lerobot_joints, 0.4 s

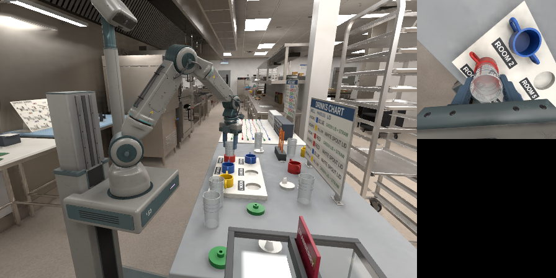R joints -35 30 22 99 -13 54 -1, 376 407 103, 0 1 -100, 90 -45 -1, 51. Torso joints 499. Base. Camera 537 -639 422, -25 93 -26, 97 25 0
{"j1.pos": -35.5, "j2.pos": 29.6, "j3.pos": 22.0, "j4.pos": 98.9, "j5.pos": -12.8, "j6.pos": 53.8, "j7.pos": -1.1, "grip.pos": 46, "t1.pos": 499.4, "forward.pos": 0.0, "left.pos": 0.0, "turn_left.pos": 0.0}

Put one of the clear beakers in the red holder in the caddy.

{"j1.pos": -35.7, "j2.pos": 30.3, "j3.pos": 21.7, "j4.pos": 99.6, "j5.pos": -13.1, "j6.pos": 52.4, "j7.pos": -0.8, "grip.pos": 44, "t1.pos": 499.4, "forward.pos": 0.0, "left.pos": 0.0, "turn_left.pos": 0.0}
